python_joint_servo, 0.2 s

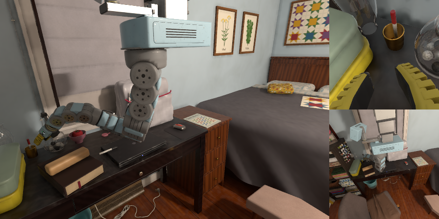R joints 42 7 28 29 44 -28 27, 503 -523 140, 47 -56 -68, -76 -65 1, 34. Torso joints 420. Base. Camera 470 586 596, -57 -76 -32, -79 61 -3
arm.servo_j([0.735, 0.126, 0.486, 0.505, 0.768, -0.483, 0.467])
arm.gripper.move(0.034)
torso.move(0.420)
base.move(0.000, 0.000, 0.000)

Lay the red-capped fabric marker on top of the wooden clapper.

arm.servo_j([0.578, 0.145, 0.491, 0.452, 0.611, -0.481, 0.558])
arm.gripper.move(0.033)
